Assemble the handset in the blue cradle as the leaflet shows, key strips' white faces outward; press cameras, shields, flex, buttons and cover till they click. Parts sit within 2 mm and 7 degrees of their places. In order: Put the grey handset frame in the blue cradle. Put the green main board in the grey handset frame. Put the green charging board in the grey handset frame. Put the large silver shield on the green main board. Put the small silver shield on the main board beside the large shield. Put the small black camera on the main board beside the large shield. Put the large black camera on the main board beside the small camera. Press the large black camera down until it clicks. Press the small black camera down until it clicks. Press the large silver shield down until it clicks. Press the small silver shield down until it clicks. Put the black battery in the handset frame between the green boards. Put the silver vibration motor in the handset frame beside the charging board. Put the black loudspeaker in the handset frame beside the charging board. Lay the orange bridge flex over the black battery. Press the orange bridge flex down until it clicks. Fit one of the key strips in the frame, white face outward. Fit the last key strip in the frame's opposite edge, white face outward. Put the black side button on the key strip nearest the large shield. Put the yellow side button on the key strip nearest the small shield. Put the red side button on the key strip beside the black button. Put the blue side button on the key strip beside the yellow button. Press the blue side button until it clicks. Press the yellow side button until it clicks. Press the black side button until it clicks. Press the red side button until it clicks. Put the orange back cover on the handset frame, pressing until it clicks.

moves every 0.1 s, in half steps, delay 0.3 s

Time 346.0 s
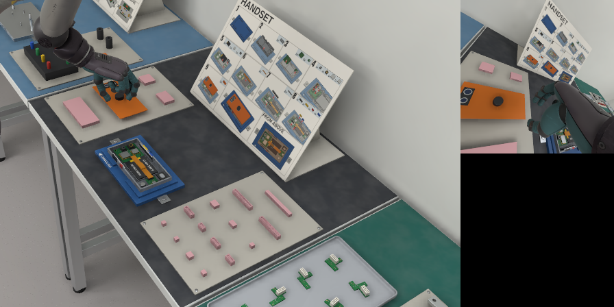C540 R445730573511599502597489523037t515521624i524572625m507573625r490540566l478540560e446608525

R493522564496456511500
R495518554497464509500
R496512539497474507500
R498506523
hold
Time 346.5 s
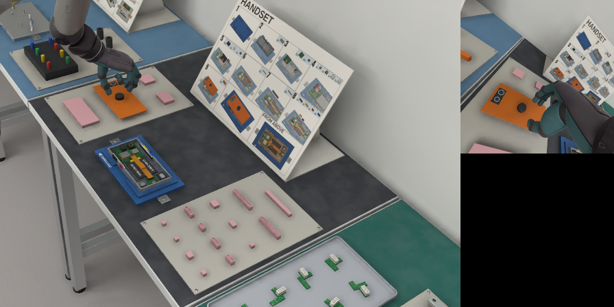C540 R444734587502600501586498552037t515521624i524572625m507573625r490540566l478540560e446611526

hold
R500498498
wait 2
R500508498
R500524498e506526501
R500534498
R502536498
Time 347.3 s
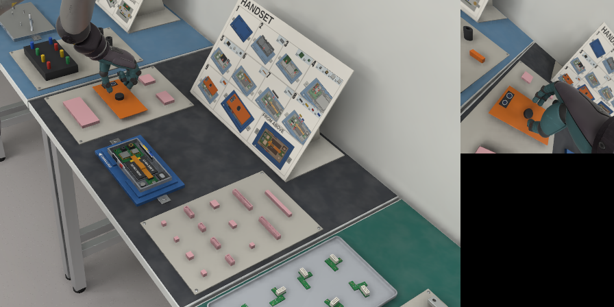C540 R444735590500600500582500557037t515521624i524572625m507573625r490540566l478540560e445612526

R502524498
hold
hold
hold
Rt500502500i500497500m500498500
